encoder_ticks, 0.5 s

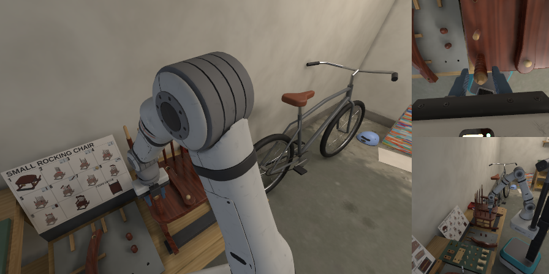R joints -34 20 124 0 36 11, 411 237 300, 1 0 -100, 40 -92 0, 42. Torso joints 485. Base. Camera 7 133 907, 75 -16 -64, -20 -98 0
1661,2275,3455,2046,2459,2172,42,485,0,0,2048

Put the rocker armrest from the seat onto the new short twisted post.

1675,2218,3422,2046,2549,2157,51,485,0,0,2048
